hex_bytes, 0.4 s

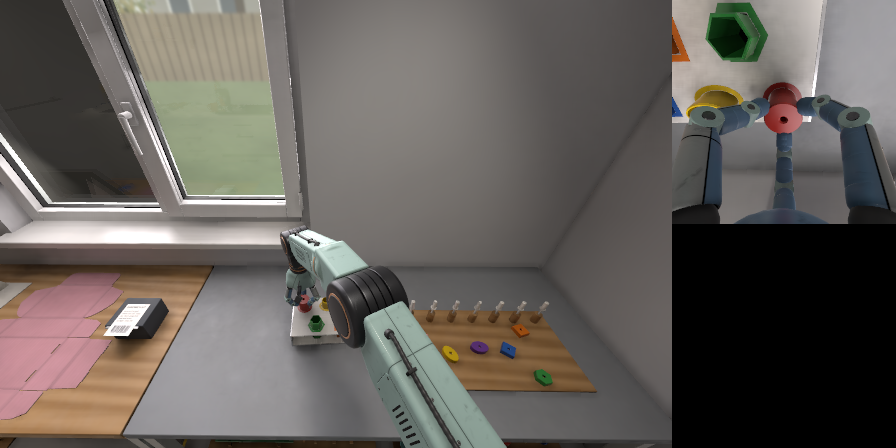R -109 698 544, 0 100 1, -89 -1 46, 33, tips 0 -25 145, 21 11 146, -21 13 146. Base. Camera 799, 0 58 81, 100 0 0

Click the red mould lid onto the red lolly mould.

7FE7FB86E800800800E06800800800800800800800800800800800800
